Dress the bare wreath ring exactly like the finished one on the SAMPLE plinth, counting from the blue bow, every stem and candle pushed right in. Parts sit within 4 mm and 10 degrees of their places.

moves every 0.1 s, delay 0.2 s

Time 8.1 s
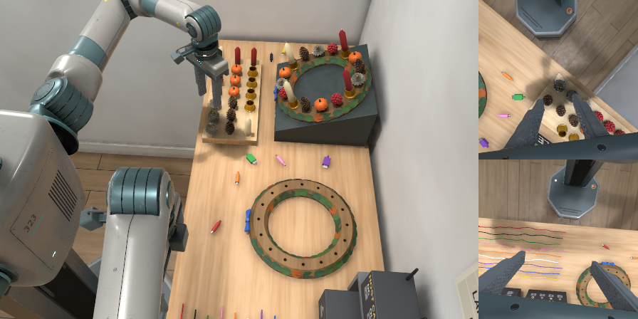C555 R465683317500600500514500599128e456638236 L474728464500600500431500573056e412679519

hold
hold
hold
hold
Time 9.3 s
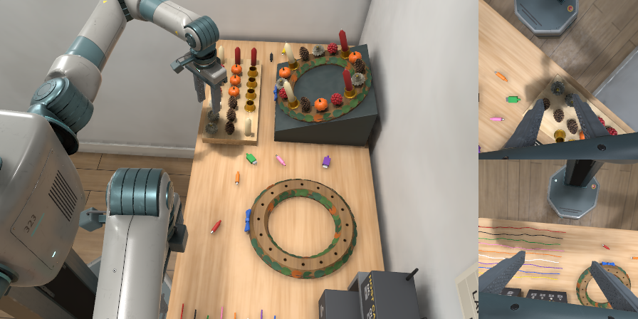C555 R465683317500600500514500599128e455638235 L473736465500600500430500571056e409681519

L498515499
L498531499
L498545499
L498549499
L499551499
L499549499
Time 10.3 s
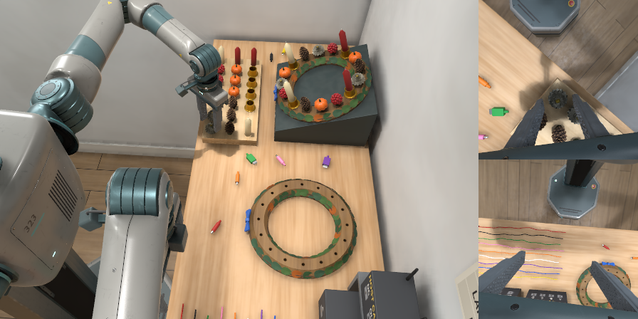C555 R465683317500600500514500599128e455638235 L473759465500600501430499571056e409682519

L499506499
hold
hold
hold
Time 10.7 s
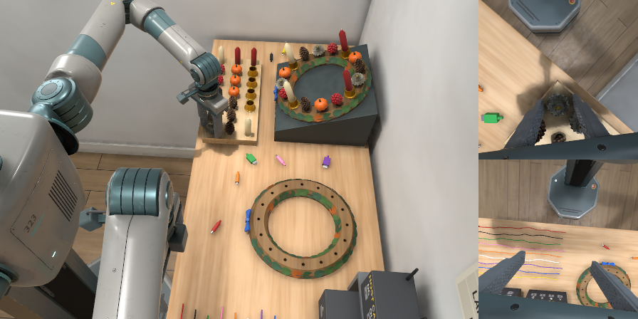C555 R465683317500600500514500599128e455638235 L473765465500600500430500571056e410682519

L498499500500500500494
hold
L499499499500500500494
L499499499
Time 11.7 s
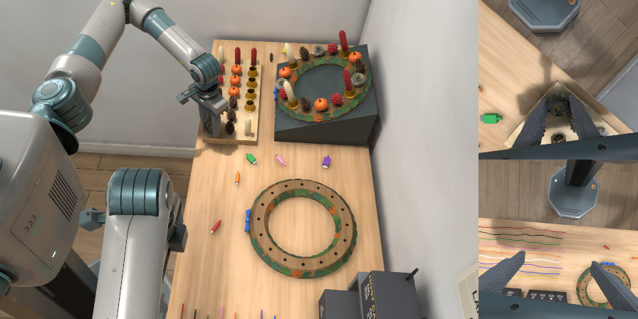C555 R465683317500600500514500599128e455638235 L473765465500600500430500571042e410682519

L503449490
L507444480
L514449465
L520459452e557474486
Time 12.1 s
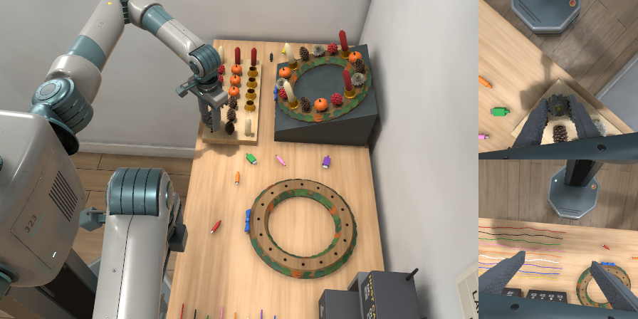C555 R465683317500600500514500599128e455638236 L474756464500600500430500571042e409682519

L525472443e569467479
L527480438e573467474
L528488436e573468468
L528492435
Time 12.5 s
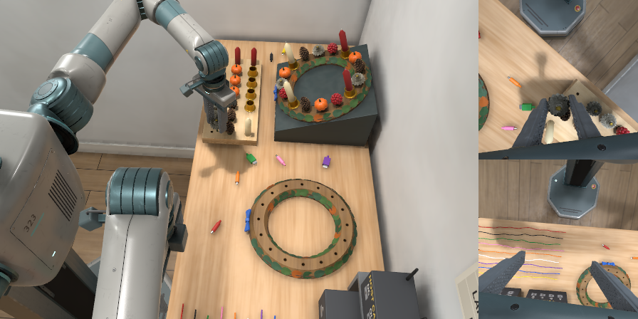C555 R465683317500600500514500599128e455638235 L479744452500600500430500571042e424676516

L528496434
L528497434
L529498433
L528499433e560483448
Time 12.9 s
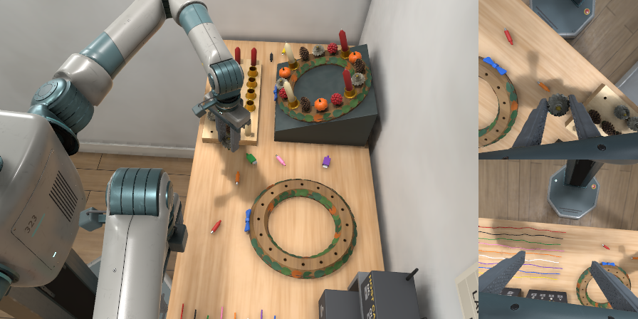C555 R465683317500600500514500599128e455638236 L489741432499600501430499571042e447666505

L528499433e556486446
L528499434e552487443
L529499434e548491442
L528501436e544493440
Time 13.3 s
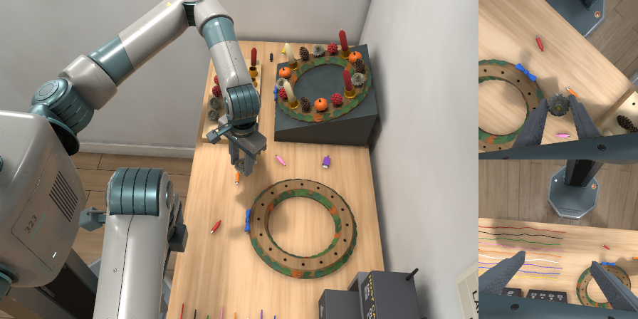C555 R465683317500600500514500599128e455638236 L499741409499600501430499571042e467660488

L524505444
L518509457
L510508474
L504505487
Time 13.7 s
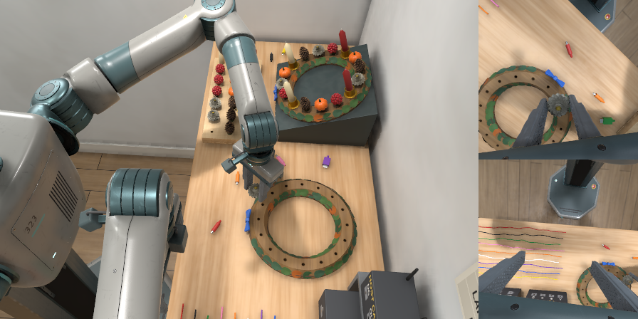C555 R465683316500600500514500599128e455638236 L508742389499600501430499571042e481658470

hold
hold
hold
hold
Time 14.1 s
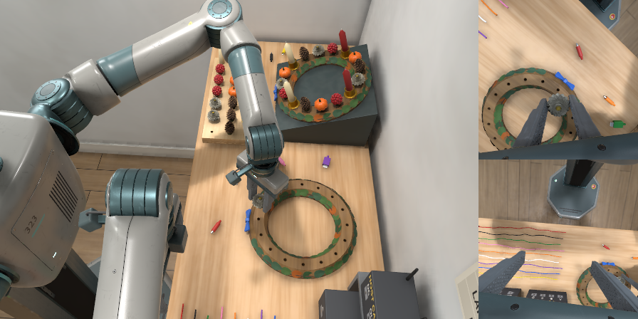C555 R465683316500600500514500599128e455638236 L510744385500600500430500571042e485658464

hold
hold
L499500501
hold
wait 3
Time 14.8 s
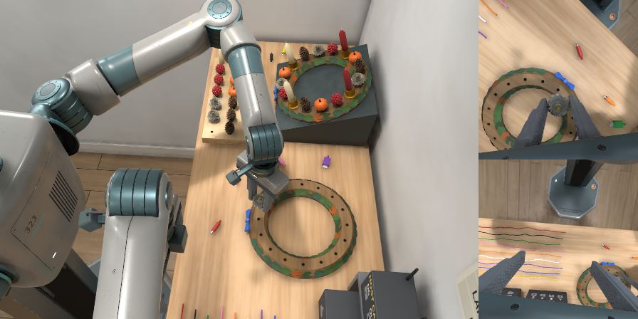C555 R465683316500600500514500599128e455638236 L510744385500600500430500571042e485659464

L498511500
L497523500
L497533500
L498536500
L499532499
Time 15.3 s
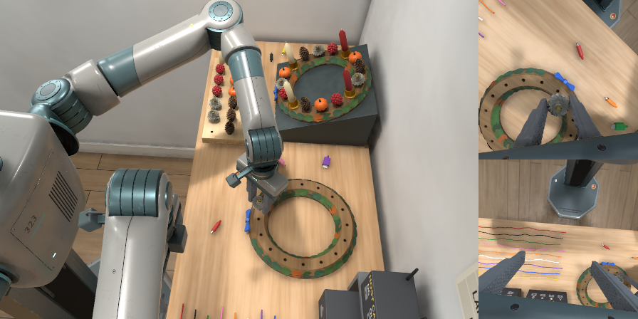C555 R465683316500600500514500599128e455638236 L510748385500600500430499571042e485660464

L499527499
L499521499
L499516500
L499510500
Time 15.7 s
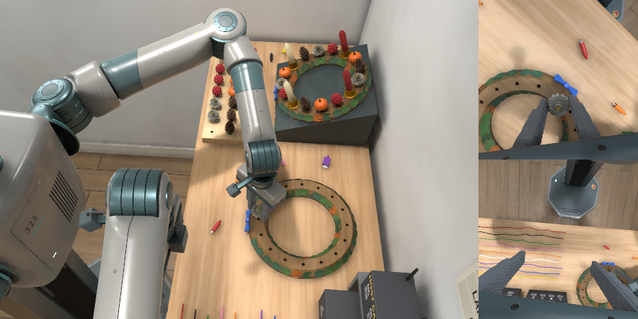C555 R465683316500600500514500599128e455638236 L510758385500600500430499571042e487667463

L499505500
hold
hold
hold
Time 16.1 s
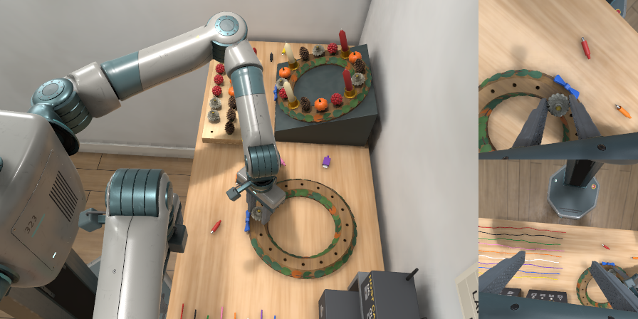C555 R465683316500600500514500599128e455638236 L510762385500600500430500571042e487669463

hold
L498504500e501502499
L498509500e502504497
L498513500e502507498
L499512500e503506495
L499509500
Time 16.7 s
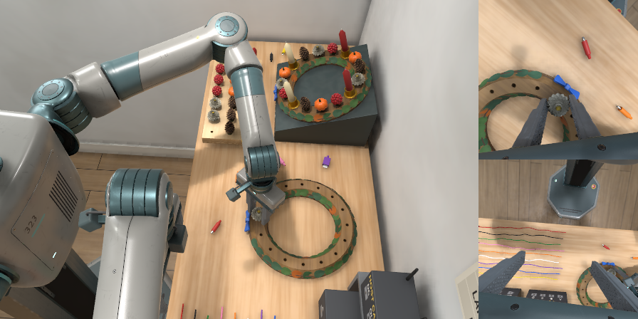C555 R465683316500600500514500599128e455638236 L510763385501600500430500571042e487670463

hold
hold
hold
hold
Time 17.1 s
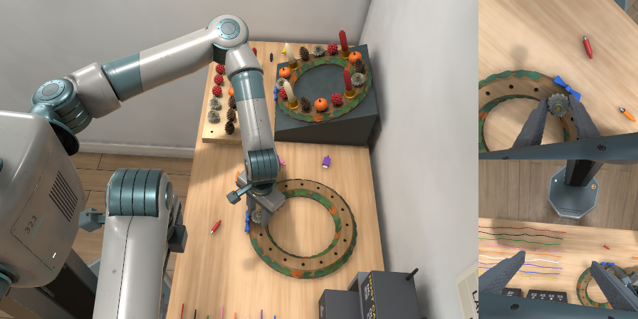C555 R465683316500600500514500599128e455638236 L510766385500600500430500571042e488671462

L498501500500500500515
L498499500500500500511
L499498500
L499494500
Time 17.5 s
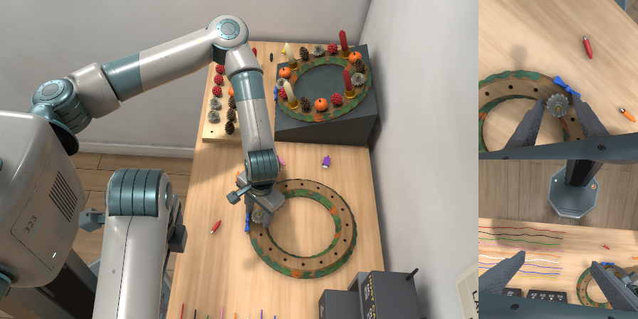C555 R465683316500600500514500599128e455638236 L510766385500600500430500571057e488671462

L499488500
L499477501
L498460506
L495447514
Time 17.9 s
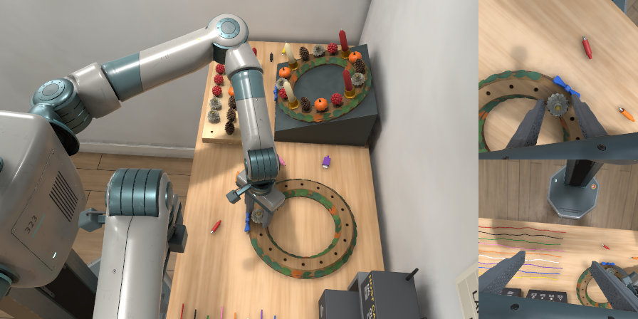C555 R465683316500600500514500599128e455638236 L510764385500600500430500571053e488670462

L490446530
L486453546e468478544
L482466560e460487553
L481477568e454495557
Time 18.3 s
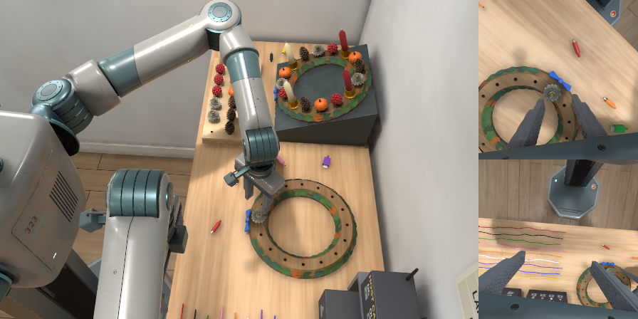C555 R465683316500600500514500599128e455638236 L508749390500600500430500571053e484663467

L479486571e449504559
L479492572e446511557
L478496572e444513552
L478498572e441515549
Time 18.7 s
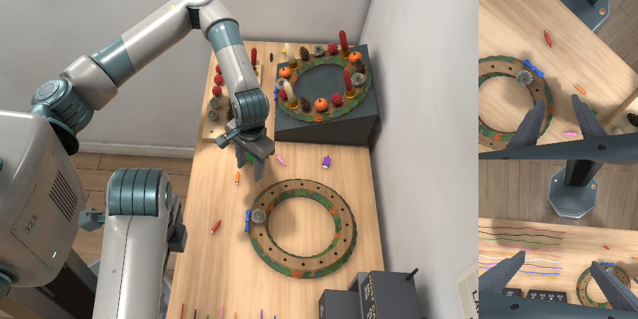C555 R465683317500600500514500599128e455638236 L503742411501600500430501571053e470660485

L479499572
L479499572
L479499572
L478499573
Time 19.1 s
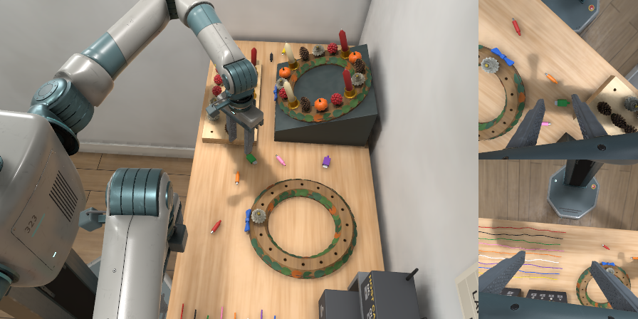C555 R465683317500600500514500599128e455638236 L497741431500600500430501571053e451665502

L478499573
L478499572
L479499572
L479499573
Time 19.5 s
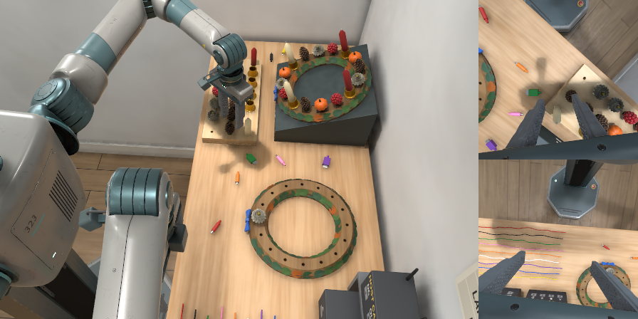C555 R465683317500600500514500599128e455638236 L490741457500600499430501571053e429673514

L479499573
L479499573e452522506
L479500573e457520504
L479501570e461520502
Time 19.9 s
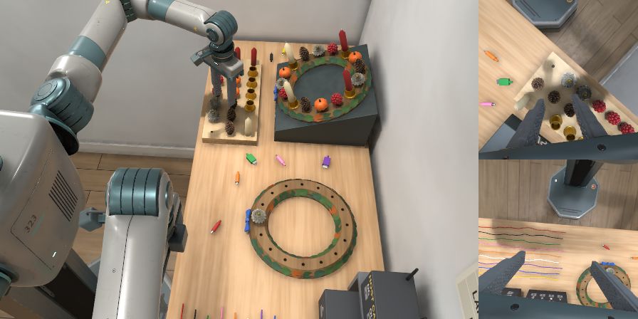C555 R465683317500600500514500599128e455638235 L484741481500600499430501571053e410681519

L482506559e470514501
L486509546e478510500
L492508528e488505500
L496504514e495502500
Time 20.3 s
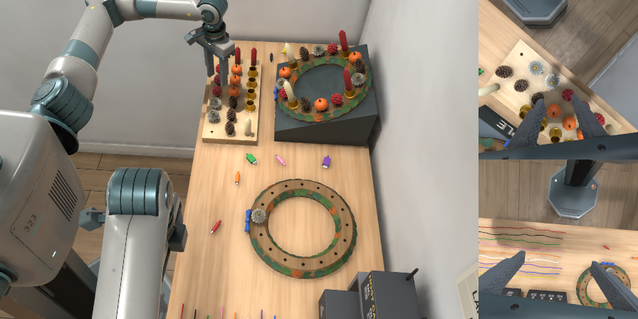C555 R465683317500600500514500599128e455638235 L478743502500600499430501571053e396687520

Le500500500
hold
L499499499500500500500
hold
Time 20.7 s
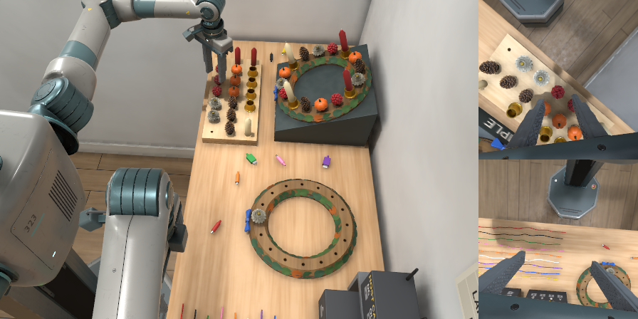C555 R465683317500600500514500599128e455638235 L477745507500600500430500571053e393689520

L499507499500500500495
L499522499
L498536500
L498545500e498502500
L498543500e499502500
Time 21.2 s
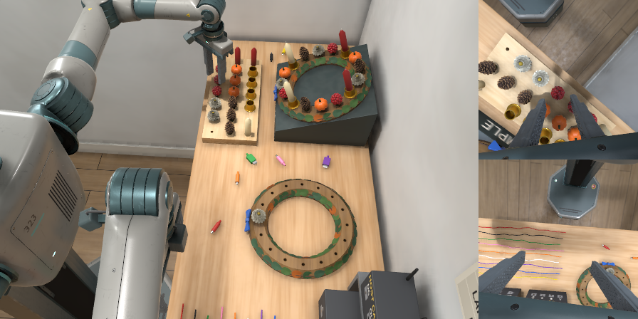C555 R465683317500600500514500599128e455638235 L477748507500600500430500571048e393689520

L499536499e500502500
L499526499e501500500
L499517499e502499500
L499510499e501500500
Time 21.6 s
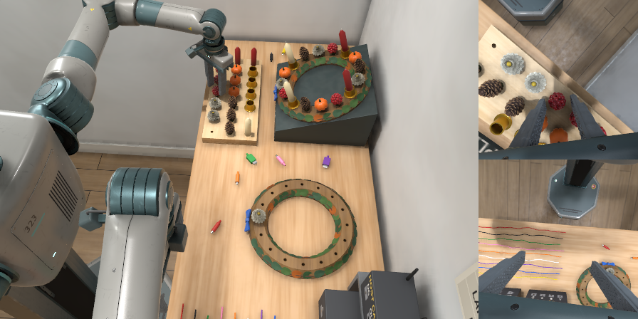C555 R465683317500600500514500599128e455638235 L477762507500600500430500571048e393689520

hold
hold
hold
hold
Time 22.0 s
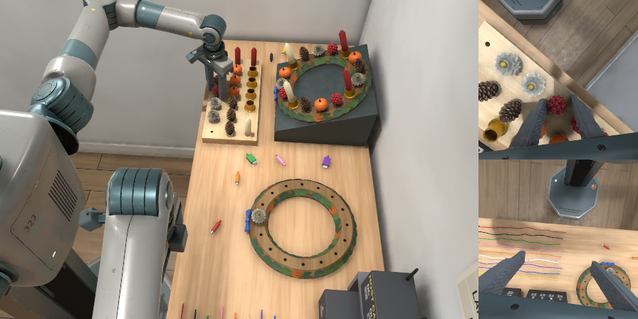C555 R465683317500600500514500599128e455638235 L476765507500600500430500571048e393689520

hold
hold
L499498498
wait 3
L499498499500500500494
hold
L499498499500500500494
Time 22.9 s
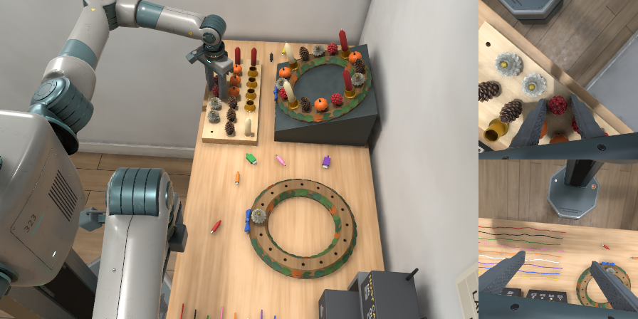C555 R465683317500600500514500599128e455638235 L477765507500600500430500571048e393689520

hold
L499499499500500500494
hold
L499499499500500500494
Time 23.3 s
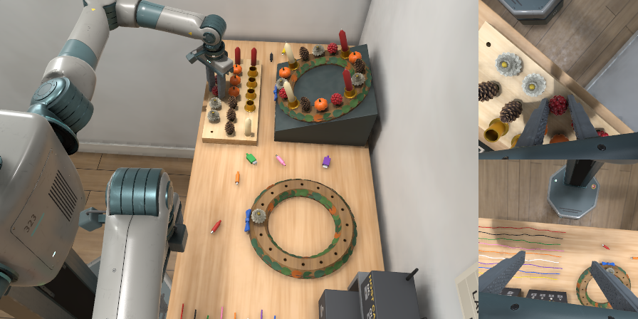C555 R465683317500600500514500599128e455638235 L477765507500600500430500571037e393689520

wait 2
L499482500
L499465498
L501449489
L504443477e514496500
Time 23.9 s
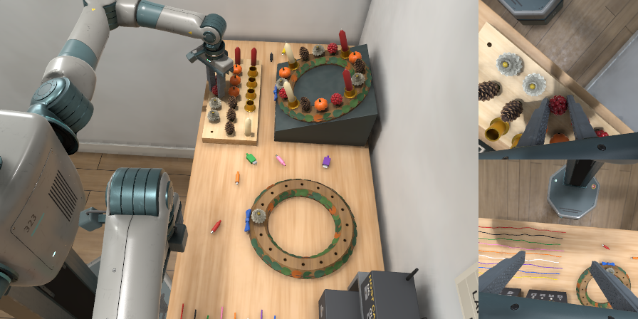C555 R465683317500600500514500599128e455638235 L477763507500600500430500571034e393689520

L509448461500497500500
L513458447500495500500
L515471437500493501500
L516481432500492500500
